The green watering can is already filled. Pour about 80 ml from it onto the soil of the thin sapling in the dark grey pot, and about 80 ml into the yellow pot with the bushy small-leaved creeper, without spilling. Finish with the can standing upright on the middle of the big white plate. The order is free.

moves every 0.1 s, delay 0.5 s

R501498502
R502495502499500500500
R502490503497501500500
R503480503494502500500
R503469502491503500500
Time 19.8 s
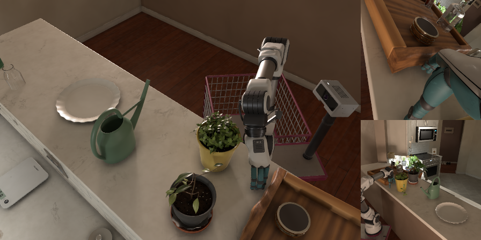C549 R561703372500600500507500400096t515488623i521606624m504606625r487607622e592665487

R503460499489503500500
R503455496487504500500
R502452493486505501500
R500452493486506501500
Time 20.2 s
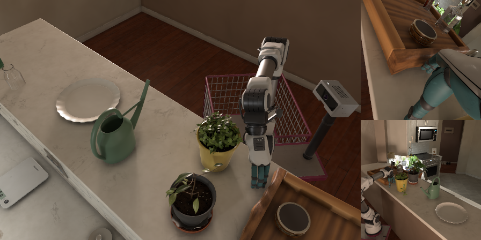C549 R562699373500600496506496400096t515488623i521606624m504606625r487607622e593666489

R499455493487506500500
R497460494488505500500
R497468495490504500500
R498477498493503500500
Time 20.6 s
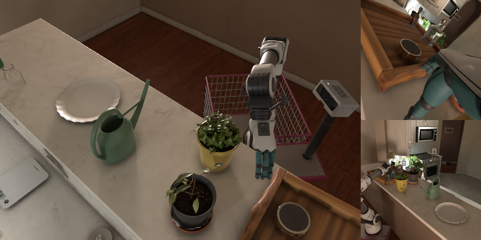C549 R562682370499598479500479402096t515488623i521606624m504606625r487607622e594667492

R499487500496502500500
R500494501
R501498501
hold
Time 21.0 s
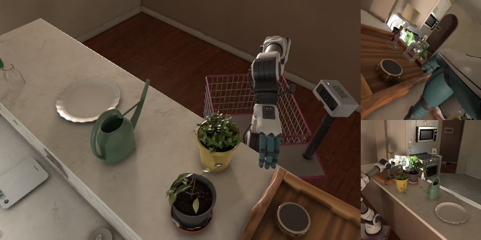C549 R561664366497593462492462408096t515488623i521606624m504606625r487607622e596667491

hold
hold
hold
R502498503
R502497504
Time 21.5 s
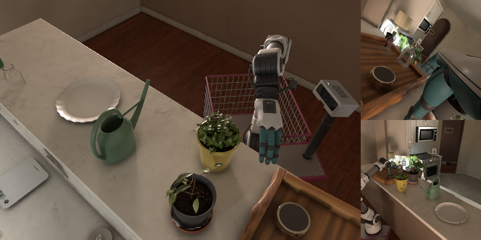C549 R560662365496592460491460409096t515488623i521606624m504606625r487607622e596667491

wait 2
R501499501
hold
Rt515509502i501506498m500502500
Rt545536498i502518491m500514497r499507498
Rt559565481i504527484m500523494r498516493
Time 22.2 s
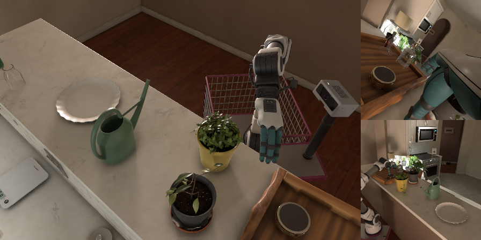C549 R560662366496592460491460409096t515488623i521606624m504606625r487607622e596667491

Rt540585461i504530477m500534485r496530483
Rt500580454i503519484m501528484
Rt479552469m501521484r497519484
Rt482523487i501501498m500510491r499509491
Rt491507496i500493505m500502498r499505495
Rt499500502i498473513m500483512r500493506
